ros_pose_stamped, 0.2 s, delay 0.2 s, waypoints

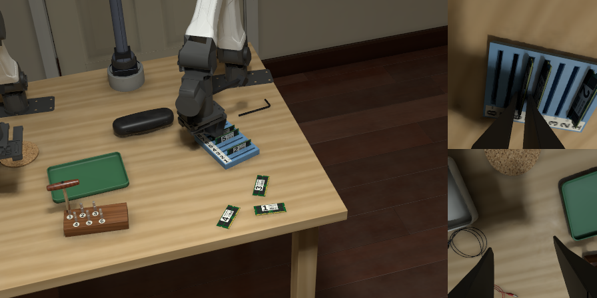R 399 -295 121, -7 0 -100, -1 100 1, 75. L 319 210 30, 0 0 -100, 91 42 -1, 14. Camera 1752 36 1183, -76 10 -64, 16 99 -4
right_pose: {position: {x: 0.3991, y: -0.2947, z: 0.1208}, orientation: {x: 0.006, y: -0.999, z: -0.002, w: 0.036}}
right_gripper: {position: 0.0750}
left_pose: {position: {x: 0.3195, y: 0.2101, z: 0.0299}, orientation: {x: -0.539, y: -0.842, z: 0.003, w: 0.001}}
left_gripper: {position: 0.0137}

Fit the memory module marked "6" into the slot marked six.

right_pose: {position: {x: 0.3991, y: -0.2946, z: 0.1207}, orientation: {x: 0.006, y: -0.999, z: -0.002, w: 0.036}}
left_pose: {position: {x: 0.3195, y: 0.2101, z: 0.0339}, orientation: {x: -0.543, y: -0.840, z: 0.000, w: 0.006}}
